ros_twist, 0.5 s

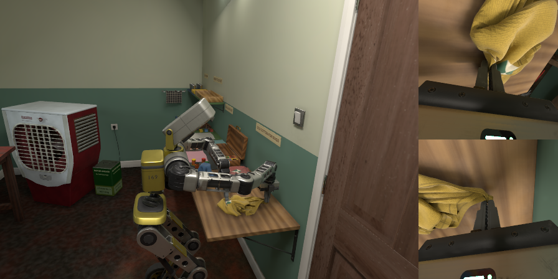R 563 -54 797, 0 0 -100, 100 1 0, 2. L 343 13 779, 1 -42 -91, 1 -91 42, 5. Base. Camera -30 -1246 1570, 19 93 -31, 98 -19 3

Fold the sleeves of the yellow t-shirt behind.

right_twist: {linear: {x: 0.000, y: 0.000, z: 0.000}, angular: {x: 0.00, y: 0.00, z: 0.00}}
right_gripper: {position: 0.000}
left_twist: {linear: {x: -0.002, y: -0.001, z: 0.004}, angular: {x: 0.07, y: 0.01, z: -0.01}}
left_gripper: {position: 0.025}
cmd_vel: {linear: {x: 0.000, y: 0.000}, angular: {z: 0.000}}
